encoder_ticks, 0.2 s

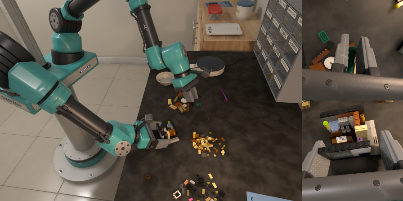R joints 8 62 85 103 35 26, 745 -99 23, 62 66 -42, 72 -69 -1, 80. L joints -9 57 92 -72 14 55, 797 83 84, 46 -14 -88, -30 -95 0, 15. Camera 975 -510 635, -39 62 -68, 88 48 -7
2135,2755,3012,3216,2442,2342,80,1943,2697,3098,1229,2212,2675,15

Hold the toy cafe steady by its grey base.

2134,2755,3011,3210,2436,2350,75,1891,2717,3079,1376,2203,2482,11
